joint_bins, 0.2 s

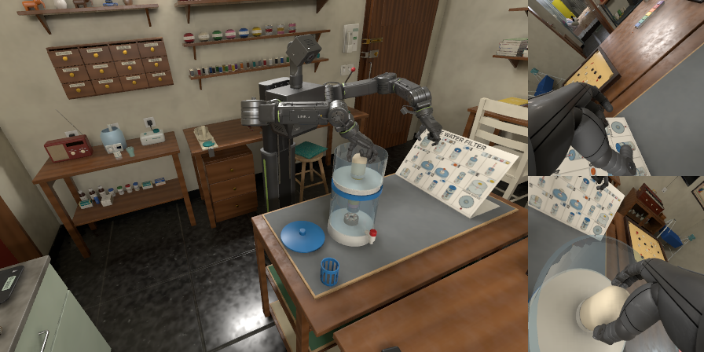R joints 118 49 -111 92 112 -55 -7, 573 -184 1110, -1 -2 -100, 70 72 -3, 58, tips 13 4 104, 20 74 105, 6 74 105, -8 34 55, -18 33 50. L joints 104 47 -101 87 82 -57 30, 631 210 1064, 0 -1 -100, -97 26 0, 34, tips 13 -7 93, 13 -71 93, 5 -37 62, -8 -34 56, -18 -33 50. Torso joints 723. Base. Camera 1044 -946 1570, -70 50 -52, 61 79 -7

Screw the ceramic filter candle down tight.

109 111 147 86 164 80 32 183 128 128 128 128 128 128 128 128 128 128 128 128 128 128 128 128 128 128 128 128 128 128 109 128 128 128 128 128 128 128 128 128 128 128 128 128 128 128 128 128 128 128
